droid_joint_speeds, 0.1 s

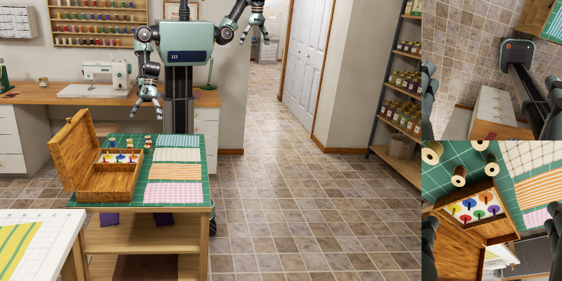R joints 8 1 125 -13 -108 -62, 494 -293 1051, 41 -23 -88, 57 82 5, 126, tips 0 -75 146, 12 74 147, -12 74 147. L joints 19 147 126 -32 79 -71, 314 327 1371, 0 0 -100, 0 -100 0, 126, tips 0 75 145, 12 -74 147, -12 -74 147. Torso joints 829. Base. Camera 2010 -467 1582, -87 29 -40, 30 95 3

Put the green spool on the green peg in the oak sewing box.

[0.07, 0.00, -0.06, 0.01, -0.15, -0.13, 0.00, 0.000, 0.000, 0.000, 0.000, 0.000, 0.000, 0.000, 0.000, 0.000, 0.00, 0.01, 0.00, 0.01, -0.01, -0.01, 0.00, 0.000, 0.000, 0.000, 0.000, 0.000, 0.000, 0.000, 0.000, 0.000, 0.000, 0.000, 0.000, 0.00]
